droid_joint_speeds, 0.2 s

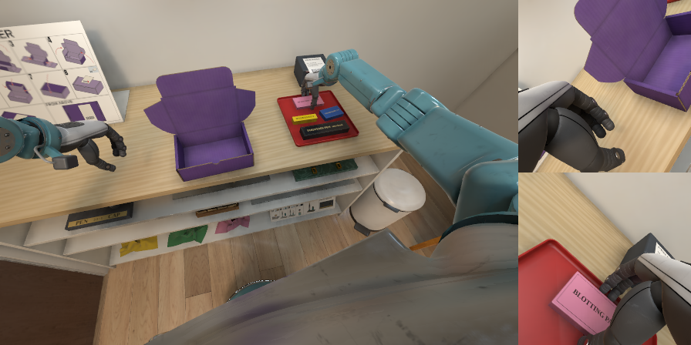R joints 66 36 -41 40 50 -47 5, 684 -454 21, 1 0 -100, 99 -17 1, 61, tips 15 8 124, 21 85 125, 4 83 125. L joints 52 35 -34 111 47 -85 16, 543 176 146, 0 0 -100, -88 47 0, 26, tips 15 -26 125, 21 -67 125, 4 -67 126. Torso joints 248. Base. Camera 155 -26 528, 49 -21 -84, -39 -92 0

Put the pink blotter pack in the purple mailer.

[-0.01, 0.02, 0.00, 0.04, -0.01, -0.01, 0.02, 0.46, 0.004, 0.037, 0.000, 0.000, -0.033, 0.000, 0.000, -0.031, -0.002, 0.00, 0.01, 0.00, 0.01, 0.00, 0.00, 0.00, 0.73, 0.000, 0.000, 0.000, 0.000, 0.000, 0.000, 0.000, 0.000, 0.000, 0.000, 0.000, 0.000, 0.00]
